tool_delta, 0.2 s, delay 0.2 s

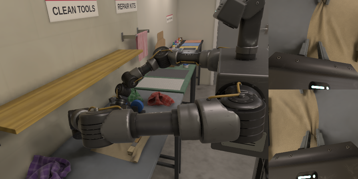R -149 620 975, -23 80 -56, -93 -1 38, 19. L -216 620 830, 22 80 56, 93 1 -38, 28. Base. Camera 637, -3 38 92, 100 8 0

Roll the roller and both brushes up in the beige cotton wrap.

R498495502501499500490 L498505502500500500481 B500500500
